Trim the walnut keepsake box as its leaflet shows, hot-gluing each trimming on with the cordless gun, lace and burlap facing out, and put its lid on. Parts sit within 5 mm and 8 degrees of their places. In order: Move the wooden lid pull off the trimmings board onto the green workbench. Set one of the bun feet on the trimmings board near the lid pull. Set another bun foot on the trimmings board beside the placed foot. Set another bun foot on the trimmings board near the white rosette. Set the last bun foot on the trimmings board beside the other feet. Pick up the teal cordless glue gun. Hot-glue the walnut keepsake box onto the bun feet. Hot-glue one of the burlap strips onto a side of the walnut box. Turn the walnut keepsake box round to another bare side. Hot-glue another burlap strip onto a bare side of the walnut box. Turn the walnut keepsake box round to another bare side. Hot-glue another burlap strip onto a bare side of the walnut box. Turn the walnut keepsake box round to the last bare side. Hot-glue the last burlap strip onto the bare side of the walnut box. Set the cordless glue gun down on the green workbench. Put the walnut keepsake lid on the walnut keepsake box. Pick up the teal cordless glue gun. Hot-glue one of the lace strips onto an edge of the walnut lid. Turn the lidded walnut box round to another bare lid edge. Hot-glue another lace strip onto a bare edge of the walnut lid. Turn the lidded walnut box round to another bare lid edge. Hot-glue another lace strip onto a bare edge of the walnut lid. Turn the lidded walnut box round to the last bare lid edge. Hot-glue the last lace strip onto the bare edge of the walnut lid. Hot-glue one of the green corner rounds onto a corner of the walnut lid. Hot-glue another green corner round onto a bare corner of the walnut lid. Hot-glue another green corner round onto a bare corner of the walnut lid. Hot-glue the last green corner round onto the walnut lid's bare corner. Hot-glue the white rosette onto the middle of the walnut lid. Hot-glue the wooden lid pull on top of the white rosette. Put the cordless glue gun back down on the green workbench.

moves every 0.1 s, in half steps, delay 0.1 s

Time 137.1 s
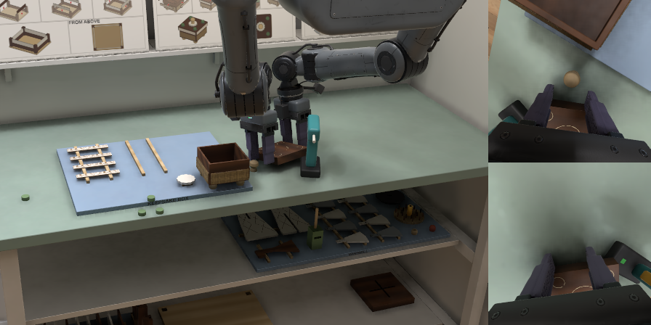C526 R541706699515598487561480423050e590625645 L517706673511598483439520577050e503629596

Le496496509
Le489494515
Le488494519
Le487496521
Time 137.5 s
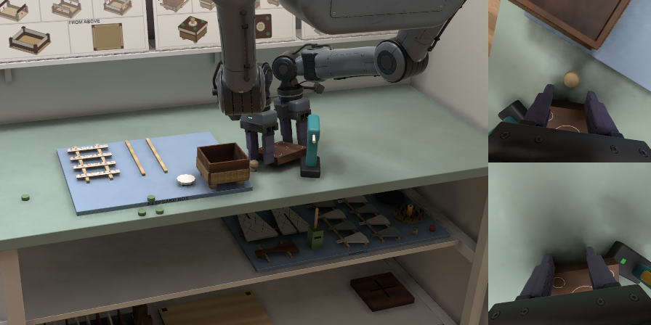C526 R541706699515598487561480423050e590624645 L517706673511598483439520577050e500628598

Le486494522
Le484492524
Le482490527
Le479488530
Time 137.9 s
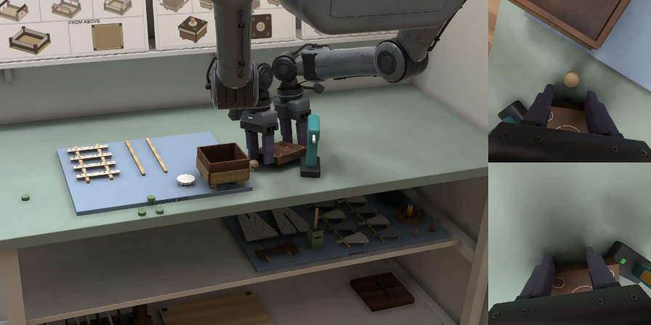C526 R541706699515598487561480423050e590625645 L517706673511598483439520577050e497627603

Le475486533
Le473486534
L508498506e473484534
Le471482533
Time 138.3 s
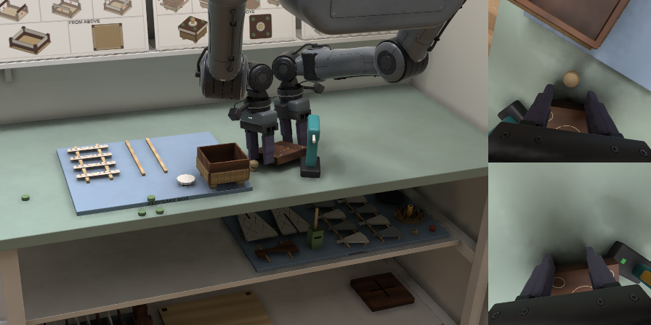C526 R541706699515598487561480423050e590625645 L517706673510598483439520577050e491624609

Le469480533
Le469480533
Le472478532
Le472476530
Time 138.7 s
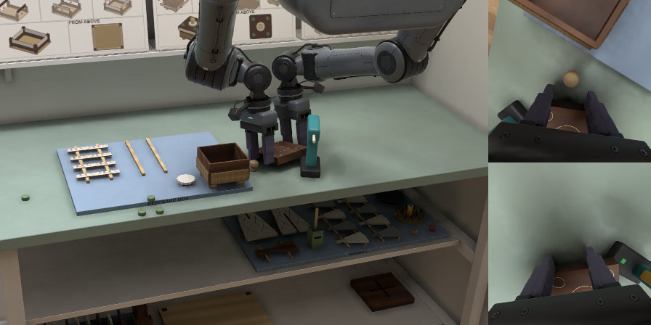C526 R541706699515598487561480423050e590625645 L517706673510598483439520577050e484620616

Le474476530
Le474476530
Le477474529
Le480472528
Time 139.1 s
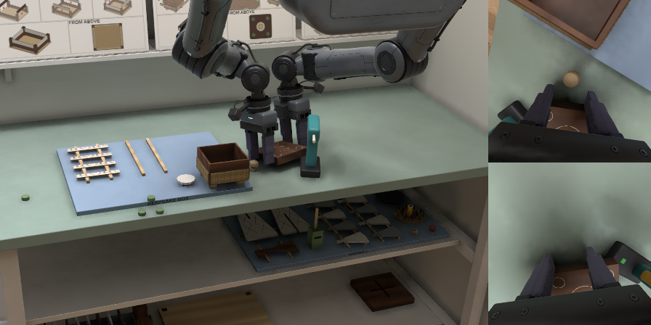C526 R541706699515598487561480423050e590625645 L517706673510598483439520577050e478615622

Le481472529
Le482472527
Le484470528
Le488474523
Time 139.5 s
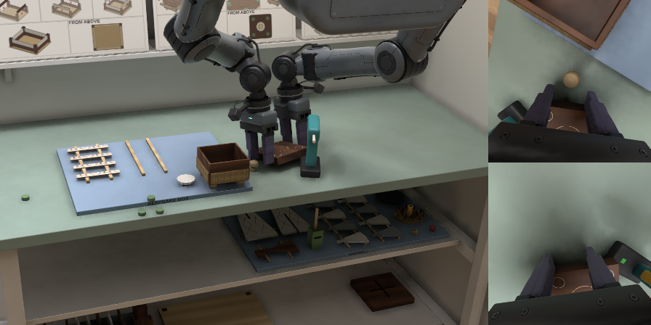C526 R541706699515598487561480423050e590625645 L517706673511598483439520577050e474608628

Re495504487
hold
R492500492 L509496504
R493494495e496504488 L508490506
